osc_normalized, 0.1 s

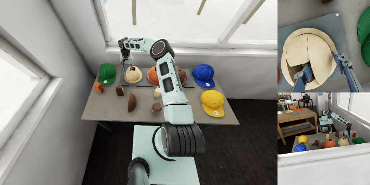R 633 264 78, 0 0 -100, -1 100 0, 56. Base. Camera -11 138 731, 53 2 -85, 4 -100 0

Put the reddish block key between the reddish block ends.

[-0.003, 0.000, 0.015, 0.000, 0.000, 0.000, 0.18, 0.000, 0.000, 0.000]
